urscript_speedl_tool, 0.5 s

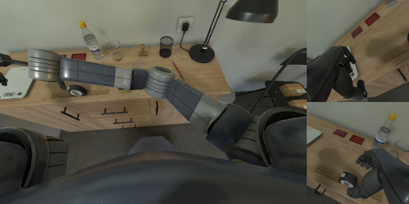R -379 387 293, -43 90 -6, -15 0 99, 66, tips 15 6 124, 21 87 126, 4 87 125, -13 88 122, -28 89 109. L -613 389 231, 0 100 0, 7 0 -100, 28, tips 16 -17 107, 16 -77 107, 6 -44 74, -9 -40 66, -21 -39 59. Camera 535, 0 90 43, 100 0 0

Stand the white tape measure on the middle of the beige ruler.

speedl(in_tool([-0.052, -0.068, -0.108, 0.00, 0.00, -0.02]), a=5) # right
rq_move(80) # right
set_thumb([0.000, 0.000, 0.000]) # right
set_index([0.000, 0.000, 0.000]) # right
set_middle([0.000, 0.000, 0.000]) # right
set_ring([0.000, 0.000, 0.000]) # right
set_little([0.000, 0.000, 0.000]) # right
speedl(in_tool([0.001, 0.000, 0.000, 0.00, 0.00, 0.00]), a=5) # left
rq_move(180) # left
set_thumb([0.000, 0.000, 0.000]) # left
set_index([0.000, 0.000, 0.000]) # left
set_middle([0.000, 0.000, 0.000]) # left
set_ring([0.000, 0.000, 0.000]) # left
set_little([0.000, 0.000, 0.000]) # left
